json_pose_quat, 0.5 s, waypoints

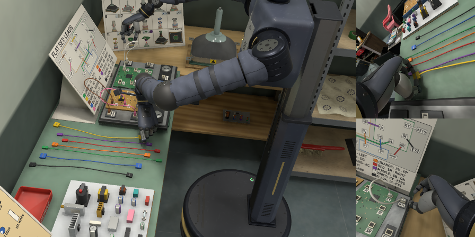R 600 -399 899, 2 39 -92, 100 -1 2, 13, tips 15 27 124, 16 66 125, 7 44 74, -10 40 66, -21 39 59. L 460 108 772, 0 0 -100, 27 -96 0, 8, tips 18 -32 106, 17 -66 107, 6 -45 63, -10 -42 56, -22 -42 51. Base. Camera 307 1279 1899, 1 -76 -65, -99 -8 7
{"right": {"position": [0.600, -0.399, 0.899], "rotation": [0.133, -0.697, -0.689, -0.147], "gripper": 0.013, "thumb": [0.015, 0.027, 0.124], "index": [0.016, 0.066, 0.125], "middle": [0.007, 0.044, 0.074], "ring": [-0.010, 0.040, 0.066], "little": [-0.021, 0.039, 0.059]}, "left": {"position": [0.460, 0.108, 0.772], "rotation": [0.000, 0.990, 0.138, 0.001], "gripper": 0.008, "thumb": [0.018, -0.032, 0.106], "index": [0.017, -0.066, 0.107], "middle": [0.006, -0.045, 0.063], "ring": [-0.010, -0.042, 0.056], "little": [-0.022, -0.042, 0.051]}, "base": [0.000, 0.000, 0.000]}

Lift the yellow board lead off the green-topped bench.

{"right": {"position": [0.593, -0.420, 0.966], "rotation": [0.135, -0.696, -0.690, -0.146], "index": [0.015, 0.066, 0.125], "little": [-0.021, 0.039, 0.060]}, "left": {"position": [0.460, 0.108, 0.811], "gripper": 0.000, "thumb": [0.018, -0.037, 0.104], "index": [0.018, -0.060, 0.105], "ring": [-0.011, -0.043, 0.056]}, "base": [0.000, 0.000, 0.001]}
